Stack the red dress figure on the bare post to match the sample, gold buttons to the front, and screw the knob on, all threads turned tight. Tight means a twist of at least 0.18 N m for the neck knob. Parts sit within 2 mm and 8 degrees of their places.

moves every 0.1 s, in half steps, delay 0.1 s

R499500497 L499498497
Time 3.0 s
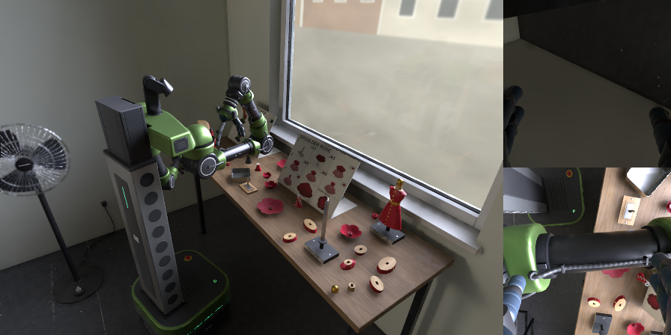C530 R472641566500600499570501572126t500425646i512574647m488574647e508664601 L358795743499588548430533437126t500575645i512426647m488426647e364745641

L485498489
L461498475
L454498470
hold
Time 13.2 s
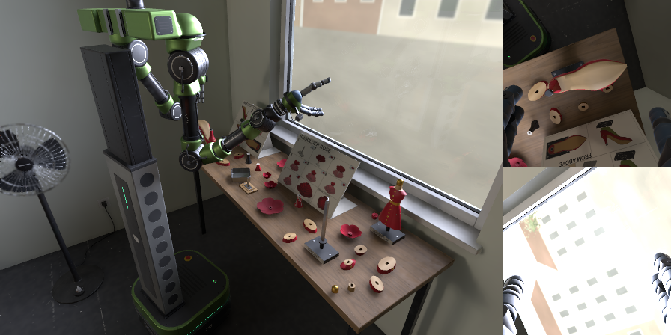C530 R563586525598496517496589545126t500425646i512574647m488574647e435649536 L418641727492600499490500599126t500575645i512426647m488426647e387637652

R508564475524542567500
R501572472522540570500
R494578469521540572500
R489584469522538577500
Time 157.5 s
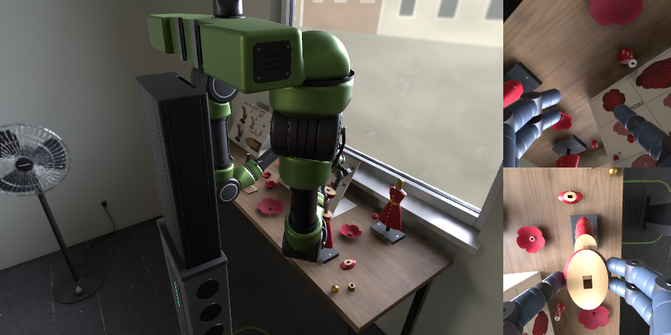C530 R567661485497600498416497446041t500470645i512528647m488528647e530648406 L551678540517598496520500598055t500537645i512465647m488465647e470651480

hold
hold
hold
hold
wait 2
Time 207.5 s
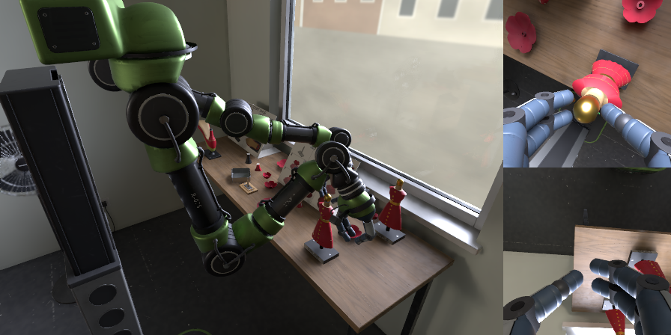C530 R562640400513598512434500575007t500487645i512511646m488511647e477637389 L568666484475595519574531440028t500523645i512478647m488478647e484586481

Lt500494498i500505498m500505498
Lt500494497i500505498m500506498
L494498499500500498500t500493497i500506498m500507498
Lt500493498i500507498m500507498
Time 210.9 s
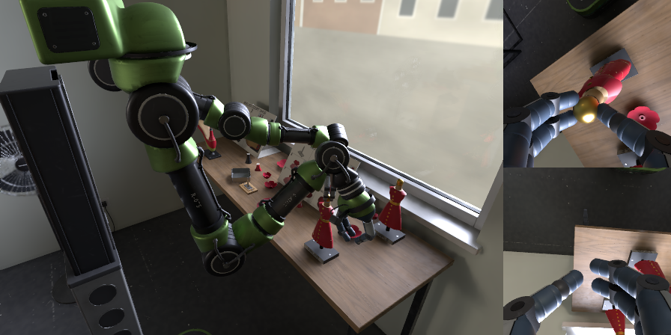C530 R562640400513598512434500575007t500487645i512511646m488511647e477637389 L567666485493595470521531593017t500517644i512483646m488483646e483589482

L503496496500638498500
L501496496500628498500
L499496496500612498500
L499496496498574498500
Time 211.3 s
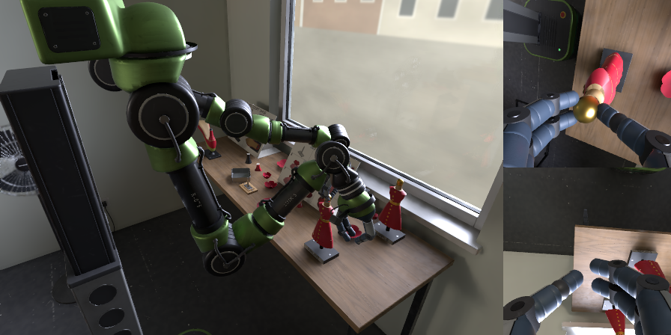C530 R562640400513598512434500575007t500487645i512511646m488511647e477637389 L568666485473595485581531549016t500517644i512483646m488483646e484586481

L498496498498538498500t500496499i500504499m500503499
Lm500504499
L496496501t500495498i500506498m500505498
Li500508497m500506498
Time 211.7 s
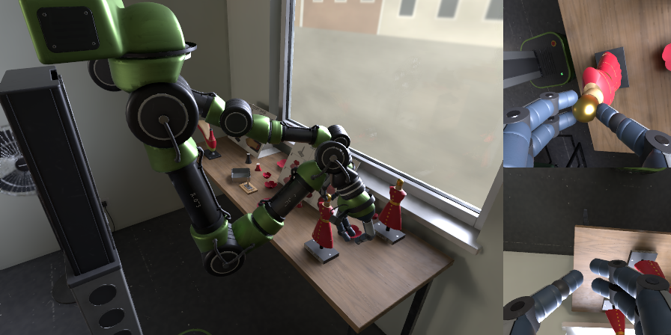C530 R562640400513598512434500575007t500487645i512511646m488511647e477637389 L568666485470595494593530520017t500516644i512482647m488483646e484586481

Lt500494498
Lt500497499i500504499m500503499
Lt500501500i500500501m500500501
Lt500502500i500498500m500498500
Lt500503501i500498500m500497500
Lt500504500i500497499m500497499
Lt500506500i500496499m500495499
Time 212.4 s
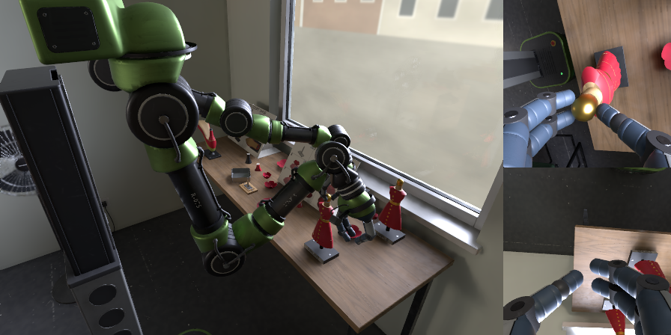C530 R562640400513598512434500575007t500487645i512511646m488511647e477637389 L569666485471595493593530520022t500518645i512479647m488480647e484586481

Lt500506500i500496499
Lt500505501i500498500m500497500
hold
hold
L492498501500482500500
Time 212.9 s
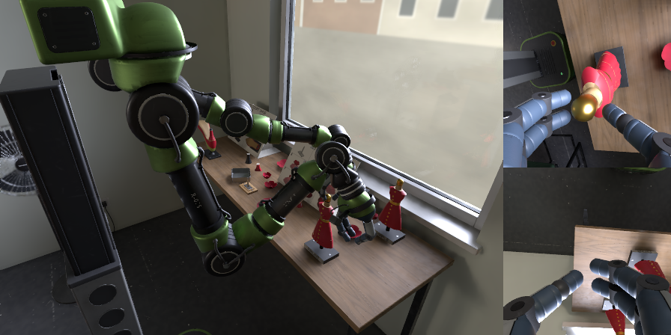C530 R562640400513598512434500575007t500487645i512511646m488511647e477637389 L569666485471595493593530520032t500525645i512475646m488476646e484586481

L492498503500450500500
L489498505500414500500
L489498506500386500500
L487498506502368500500
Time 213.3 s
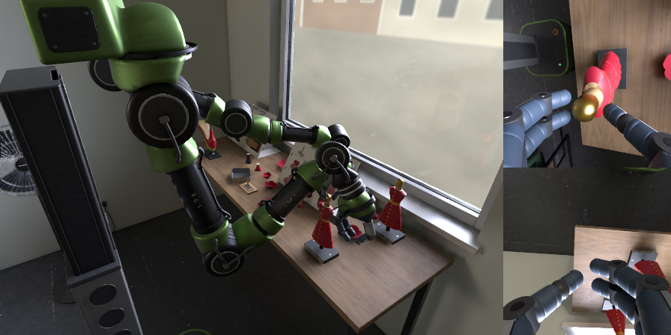C530 R562640400513598512434500575007t500487645i512511646m488511647e477637389 L568666485473595486586531541033t500525645i512475647m488476646e484587481

L489496505502362500500
L487496504502360500500
L488496502502360500500
L488498502502360500500
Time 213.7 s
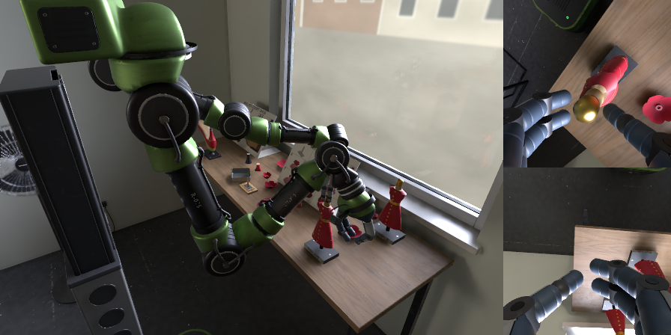C530 R562640400513598512434500575007t500487645i512511646m488511647e477637389 L568666485490595471532531590033t500525645i512475647m488476646e483589482

L488498500502360500500
L488498498502360500500
L488496496500360500500
L488496496500360500500
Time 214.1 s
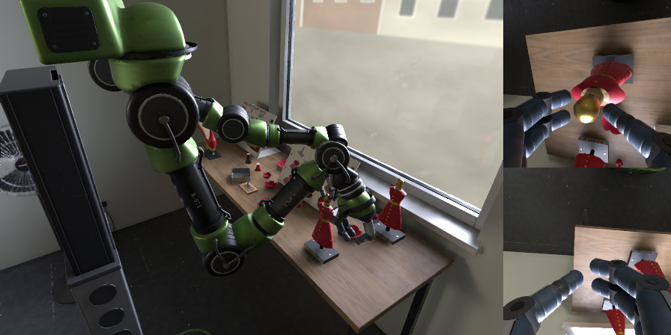C530 R562640400513598512434500575007t500487645i512511646m488511647e477637389 L567666485514595473455530584033t500525645i512475647m488476646e481592481

L488498496500360500500
L491498495500360502500
L493498495500360502500
L495496495500360500500
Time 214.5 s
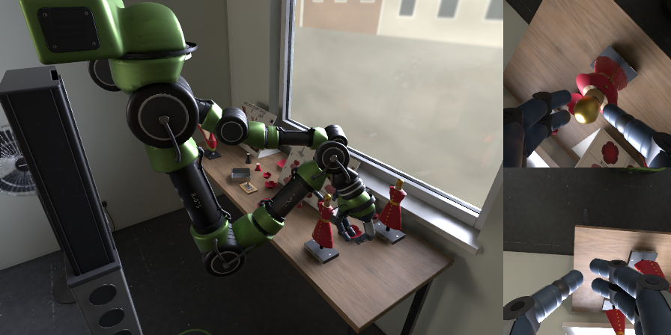C530 R562640400513598512434500575007t500487645i512511646m488511647e477637389 L567666484530595493408531525033t500525645i512475647m488476646e480593481

L495498495500360500500
L497498495498360500500
L499496496498360500500
L501496496498360500500
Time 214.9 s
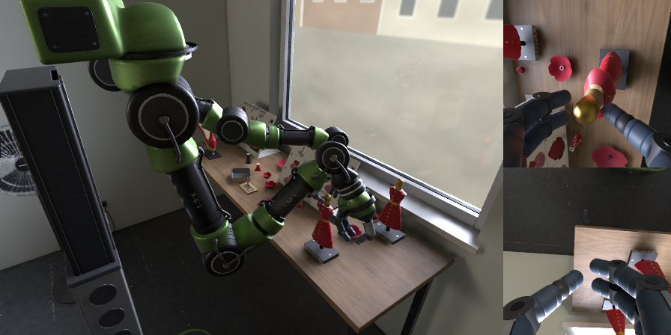C530 R562640400513598512434500575007t500487645i512511646m488511647e477637389 L567666484526595517419531449033t500525645i512475647m488476646e481592480

L501498496500360500500
L502498498500360500500
L502498500498360498500
L502498502498360498500
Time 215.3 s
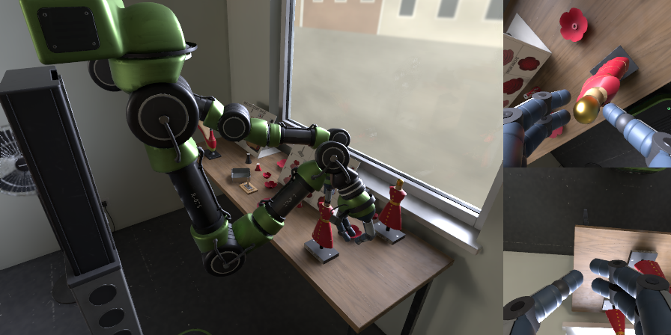C530 R562640400513598512434500575007t500487645i512511646m488511647e477637389 L567666484505595530482531407033t500525645i512475647m488476646e483589480

L502496502498360498500
L501496504500366498500t500499500i500501500m500501500
L499498504500378498500t500495499i500504499m500503499
L500498502500406498500t500493500i500507500m500507500
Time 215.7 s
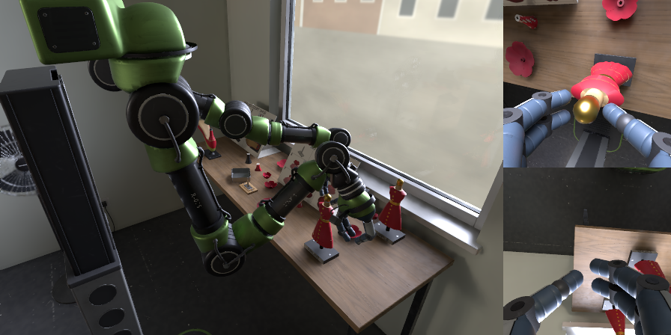C530 R562640400513598512434500575007t500487645i512511646m488511647e477637389 L568666484481595524556531423033t500525645i512475647m488476646e484587481

L498498500500444498500t500489500i500512500m500511500
Lt500499500i500501500m500501500
Lt500498499i500501499m500501499
L494498499t500496498i500503498m500504498
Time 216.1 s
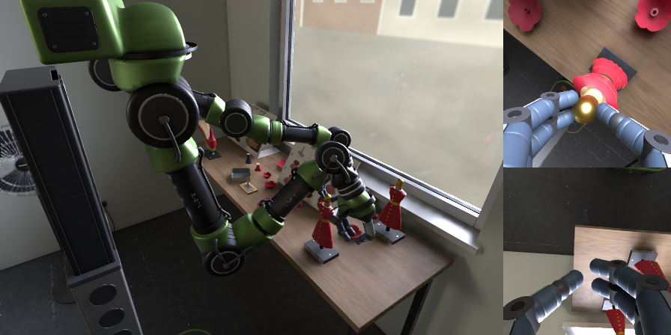C530 R562640400513598512434500575007t500487645i512511646m488511647e477637389 L568666484474595515583530453019t500517645i512482647m488480647e484587481

Lt500494497i500505498m500506498
Li500504499m500505499
Lt500497499i500504499m500505499
hold
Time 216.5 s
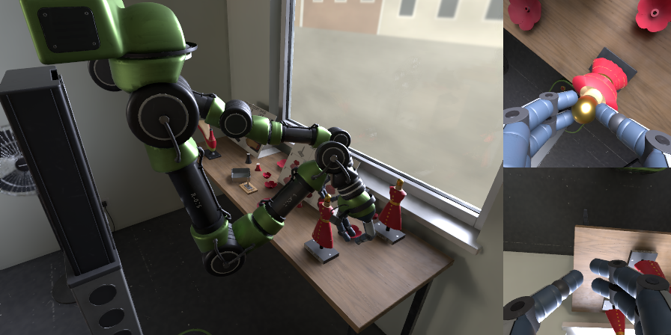C530 R562640400513598512434500575007t500487645i512511646m488511647e477637389 L568666484474595515583530453018t500516644i512482646m488480646e484587481

hold
L492496499500534500500t500496499i500505499m500506498
L490498497500570500500
L488498496500606500500
L488498496498626500500i500504499m500504499
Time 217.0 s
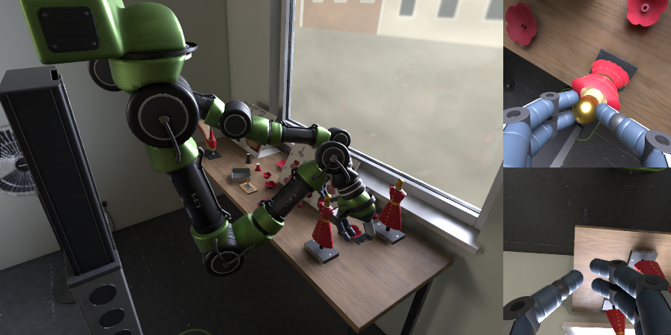C530 R562640400513598512434500575007t500487645i512511646m488511647e477637389 L568666484478595521570531435017t500516644i512483646m488482646e483588481

L486496496498636500500
L486498498498640502500
L486498500500640502500t500494499m500505499
L488496502500640502500t500493498i500505498m500506498
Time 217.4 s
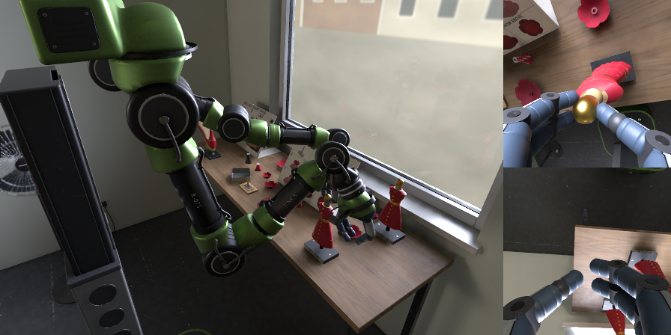C530 R562640400513598512434500575007t500487645i512511646m488511647e477637389 L567666484499595530503530405017t500516644i512483646m488482646e482591481

L487498504500640500500
L487498506498640500500
L489498506500640500500
L491496509500640502500
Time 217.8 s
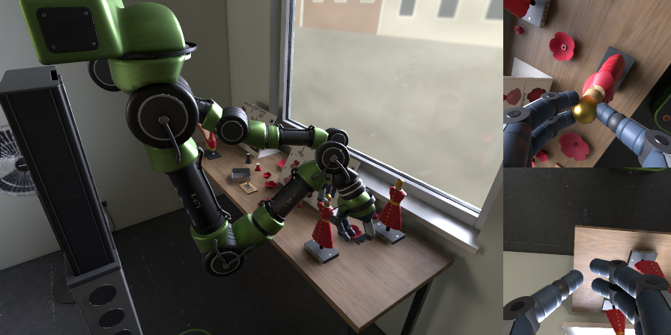C530 R562640400513598512434500575007t500487645i512511646m488511647e477637389 L567666484522595521432530433016t500516645i512483646m488482646e481593481

L493496509502640502500
L495496509502640500500
L497498510502640500500
L497496510502640500500
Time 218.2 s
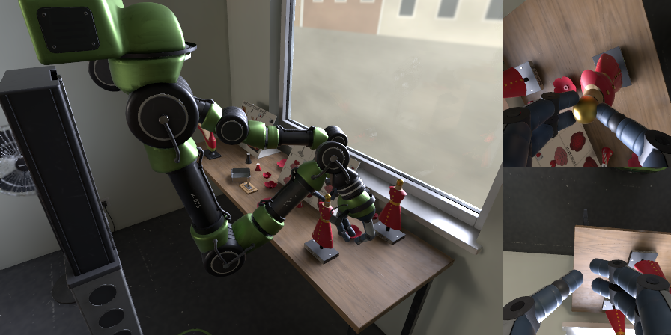C530 R562640400513598512434500575007t500487645i512511646m488511647e477637389 L566666484530595498405530504016t500516645i512483646m488482646e481593481

L499496508502640500500
L501496508500640500500
L503496507500640500500
L503496505500640498500
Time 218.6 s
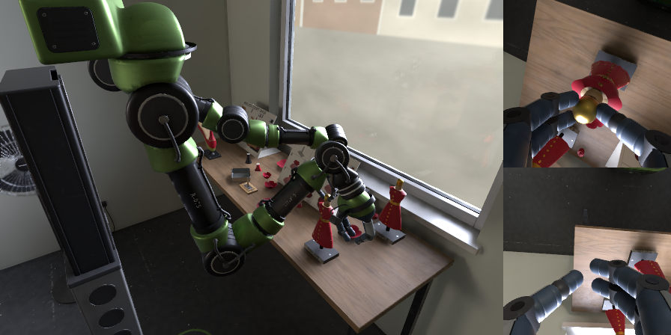C530 R562640400513598512434500575007t500487645i512511646m488511647e477637389 L567666485519595476438530572017t500516645i512483646m488482646e481592481

L504496503500640498500
L504496501500640498500
L504496499500640498500
L505496497500640498500
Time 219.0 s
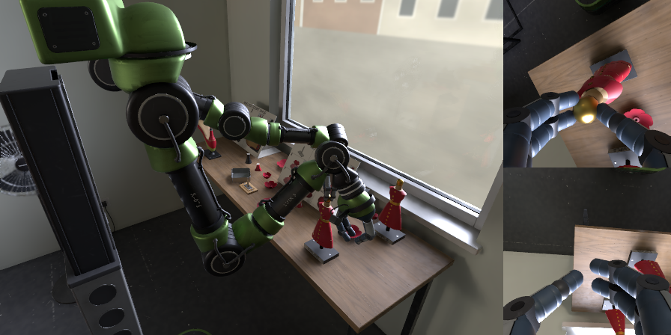C530 R562640400513598512434500575007t500487645i512511646m488511647e477637389 L567666485496595469511531594017t500516645i512483646m488482646e483589482

L503496496500640498500
L503496494500638498500
L501496494500628498500
L499496494498612498500
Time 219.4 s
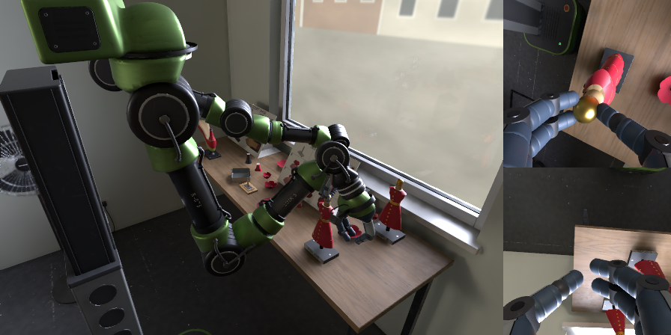C530 R562640400513598512434500575007t500487645i512511646m488511647e477637389 L568666485475595482576531557017t500516645i512483646m488482646e484587481

L499496496498576498500
hold
hold
hold
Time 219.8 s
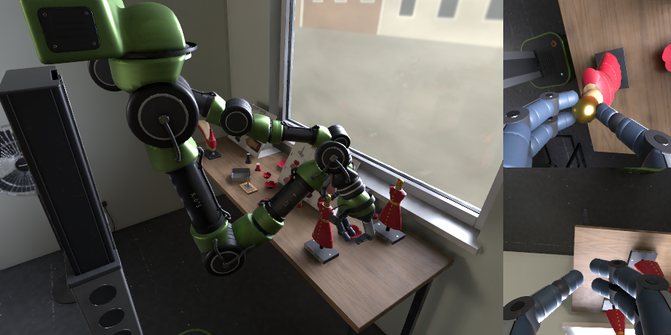C530 R562640400513598512434500575007t500487645i512511646m488511647e477637389 L568667485470595494593530520017t500516644i512482646m488482646e484586481

hold
Lt500495498i500505499m500505499
Lt500498500i500502500m500502500
Lt500501500i500499500m500499500
Lt500503500i500498499m500498499
Lt500504500i500497499m500497499
Lt500505500i500497500m500496500
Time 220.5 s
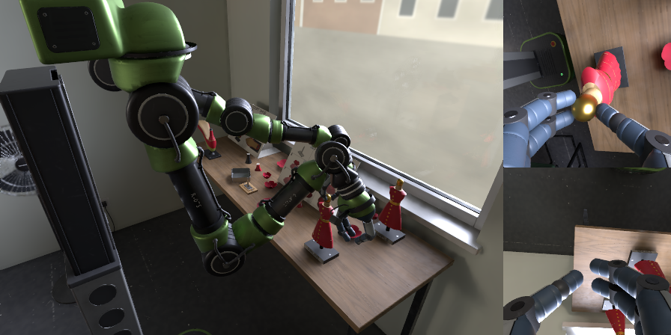C530 R562640400513598512434500575007t500487645i512511646m488511647e477637389 L569666485470595494593530519021t500517644i512479646m488479646e485585481

Lt500506500i500496500
Lt500506501
L492498503500494500500i500498500
L492498503500466500500
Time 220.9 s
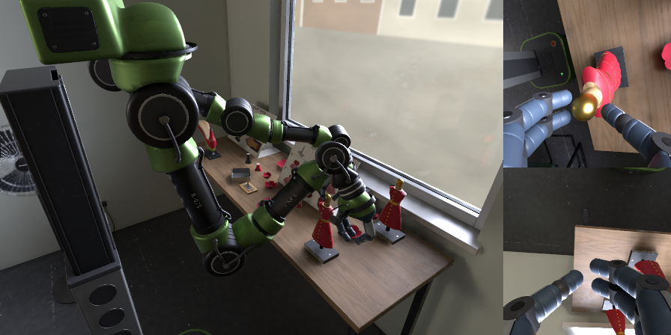C530 R562640400513598512434500575007t500487645i512511646m488511647e477637389 L569666485470595494593530520031t500524645i512476646m488476646e485585481

L489498505500432500500
L489498505500396500500
L487498506500376500500
L489498506502364498500
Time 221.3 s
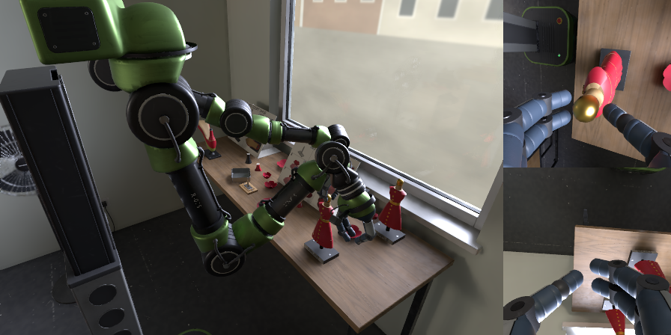C530 R562640400513598512434500575007t500487645i512511646m488511647e477637389 L568666485475595482577531556032t500525646i512475646m488476646e484587481

L487498504502362500500
L488496502502360500500
L488496502502360500500
L486498500502360500500
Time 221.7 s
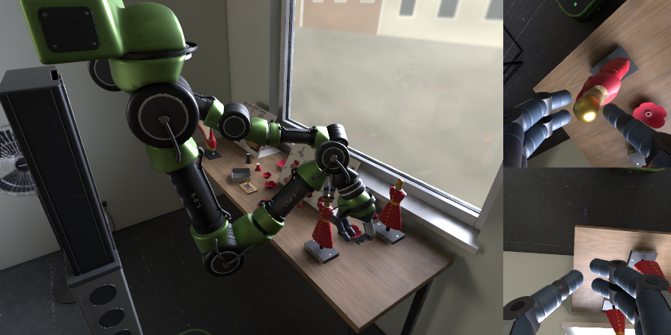C530 R562640400513598512434500575007t500487645i512511646m488511647e477637389 L567666485496595470513531594032t500525646i512475646m488476646e482590482

L488496500502360500500
L488496498500360500500
L488496496500360500500
L489498494500360500500
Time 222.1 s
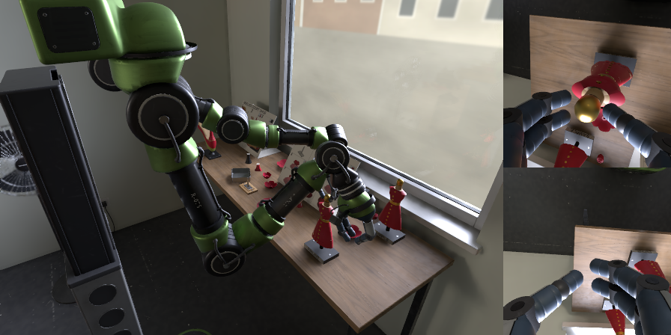C530 R562640400513598512434500575007t500487645i512511646m488511647e477637389 L567666485520595477439531573032t500525646i512475646m488476646e481592481

L491498495500360502500
L493498495500360502500
L495496495500360500500
L495498495500360500500
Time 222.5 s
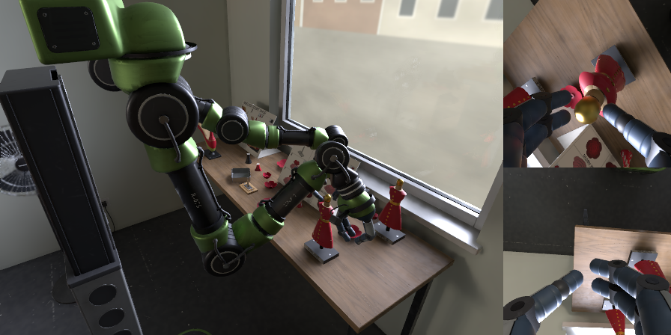C530 R562640400513598512434500575007t500487645i512511646m488511647e477637389 L567666484530595499405530505032t500525646i512475646m488476646e481592481

L495498495498360500500
L497498495498360500500
L499498496498360500500
L501498496500360500500
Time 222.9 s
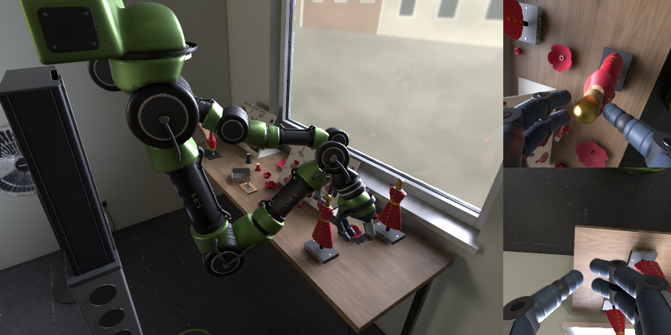C530 R562640400513598512434500575007t500487645i512511646m488511647e477637389 L567667484522595522431531434032t500525646i512475646m488476646e481592481

L502496498500360500500
L502496500498360500500
L502496500498360498500
L502498502498360498500
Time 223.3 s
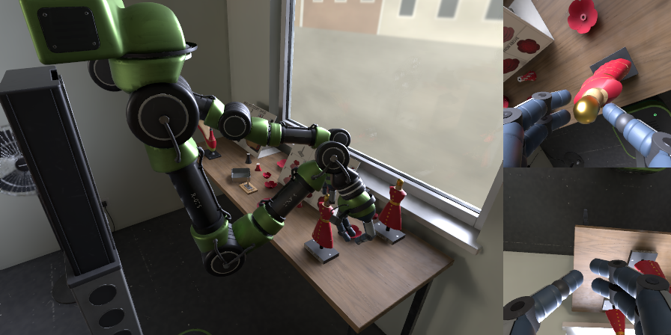C530 R562640400513598512434500575007t500487645i512511646m488511647e477637389 L567667484498595531502531405032t500525646i512475646m488476646e483589480

L502498502500362498500t500498500i500503500m500502500
L499498504500372498500t500497499i500501500
L499498504500388498500t500497500i500502500m500503500
L498498502500426498500t500489500i500509500m500510500
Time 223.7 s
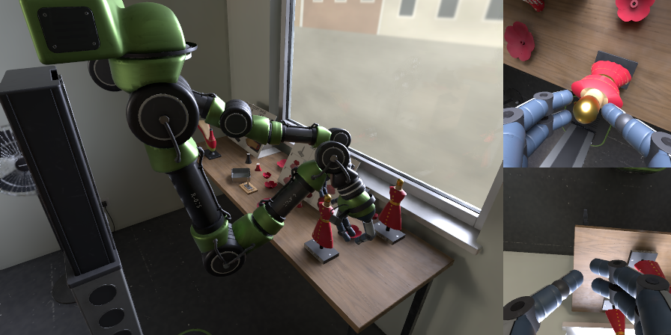C530 R562640400513598512434500575007t500487645i512511646m488511647e477637389 L568666484477595521569531434029t500523645i512477646m488477646e484587481

L498498500500462498500t500499500i500501500m500501500
L496496499t500495498i500504499m500504499
Lt500494497i500505498m500506498
Lt500492497i500507498m500507498
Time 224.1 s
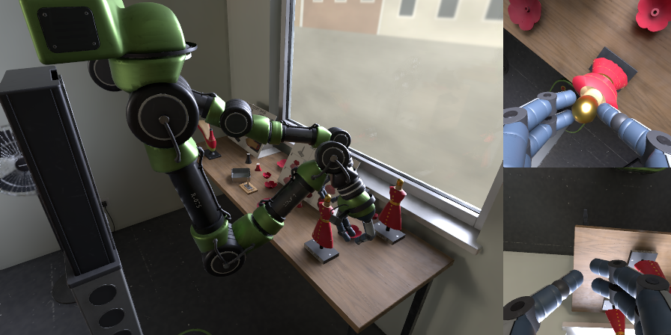C530 R562640400513598512434500575007t500487645i512511646m488511647e477637389 L568667484474595515583530453020t500518644i512480646m488480646e484586481

Lm500507498
Lt500497499i500504499m500505498
hold
Lt500496499m500506498
Lt500495499i500505499
Lt500494498i500506498m500507498
Lt500496499i500505499m500506499
Lt500497499i500504499m500505499
hold
L492498499500518500500
L492498497500550500500
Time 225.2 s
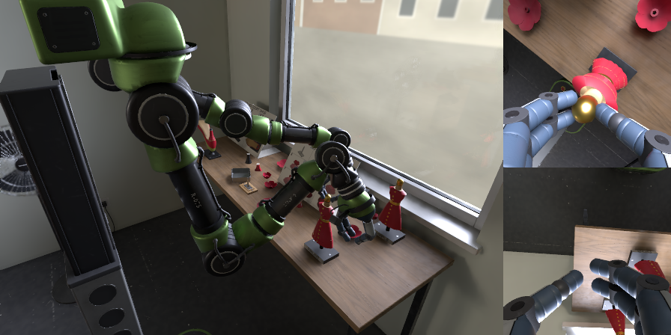C530 R562640400513598512434500575007t500487645i512511646m488511647e477637389 L568667484474595515583530453017t500516644i512481646m488481647e484587481

L490498497500586500500
L488498496500616500500
L486498496498632500500
L486498498498638502500t500496499i500504499m500505498
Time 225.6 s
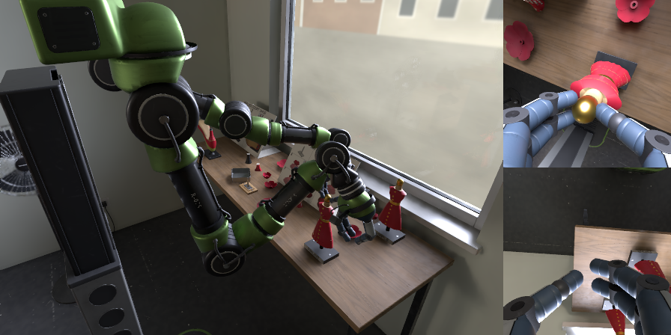C530 R562640400513598512434500575007t500487645i512511646m488511647e477637389 L568667484482595525557531424017t500516644i512482646m488482647e483588481

L486498500498640502500t500495498i500505498m500506498
L486498500500640502500t500494498
L486498502500640500500
L487496504500640500500t500493498i500505499m500507498
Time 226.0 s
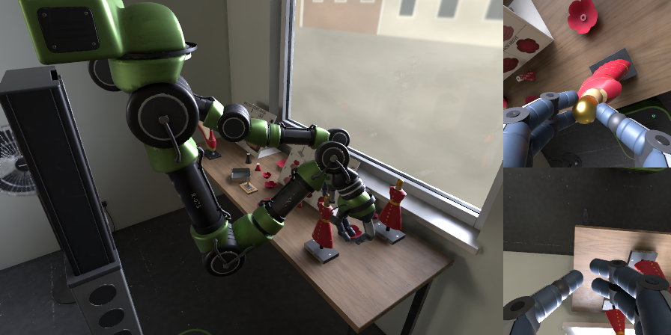C530 R562640400513598512434500575007t500487645i512511646m488511647e477637389 L567667484505595530484531406017t500516644i512483646m488482646e482590480

L489496506500640502500
L489498508500640502500
L491498509500640502500
L493498509500640500500
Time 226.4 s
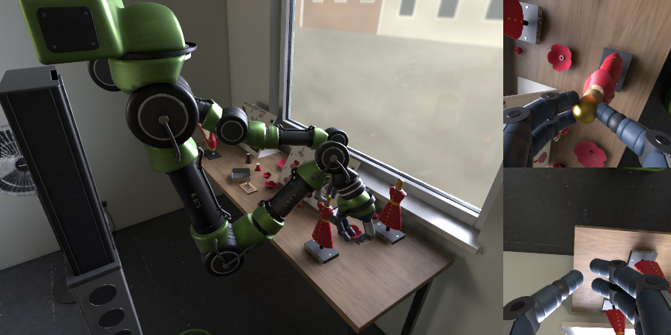C530 R562640400513598512434500575007t500487645i512511646m488511647e477637389 L567667484526595516420530448016t500516644i512483646m488483646e481593481

L495496509502640500500
L497498510502640500500
L499498510502640500500
L501496508502640500500
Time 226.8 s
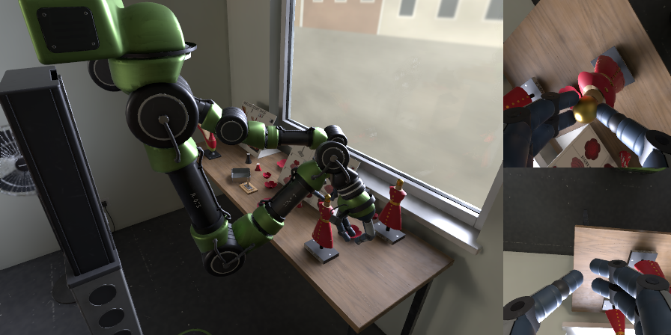C530 R562640400513598512434500575007t500487645i512511646m488511647e477637389 L566667485530595492408531523016t500516644i512483646m488483646e481593481

L501498506502640500500
L503496507502640498500
L503496505502640498500
L504496503500640498500
